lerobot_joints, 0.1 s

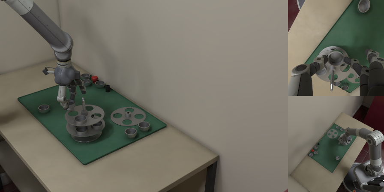R joints -3 27 4 116 -11 43 -72, 536 61 170, 1 3 -100, 38 92 3, 47, tips 0 -37 176, 30 97 176, 0 34 178, -30 99 175. Torso joints 841. Base. Camera 653 -1401 999, 13 86 -49, 99 -15 0
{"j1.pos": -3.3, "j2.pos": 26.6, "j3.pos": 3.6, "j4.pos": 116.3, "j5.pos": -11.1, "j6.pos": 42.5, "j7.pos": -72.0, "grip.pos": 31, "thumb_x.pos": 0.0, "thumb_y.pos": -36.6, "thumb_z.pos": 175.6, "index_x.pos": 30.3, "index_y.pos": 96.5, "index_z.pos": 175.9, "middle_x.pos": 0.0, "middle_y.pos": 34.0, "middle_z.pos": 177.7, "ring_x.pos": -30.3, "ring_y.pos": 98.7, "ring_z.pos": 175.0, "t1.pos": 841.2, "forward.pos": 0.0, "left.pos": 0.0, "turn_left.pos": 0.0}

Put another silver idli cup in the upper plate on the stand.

{"j1.pos": -1.7, "j2.pos": 28.7, "j3.pos": 3.2, "j4.pos": 114.7, "j5.pos": -11.2, "j6.pos": 41.8, "j7.pos": -73.5, "grip.pos": 21, "thumb_x.pos": 0.0, "thumb_y.pos": -22.7, "thumb_z.pos": 172.0, "index_x.pos": 30.3, "index_y.pos": 96.1, "index_z.pos": 176.1, "middle_x.pos": 0.0, "middle_y.pos": 11.5, "middle_z.pos": 171.4, "ring_x.pos": -30.3, "ring_y.pos": 98.2, "ring_z.pos": 175.2, "t1.pos": 841.2, "forward.pos": 0.0, "left.pos": 0.0, "turn_left.pos": 0.0}
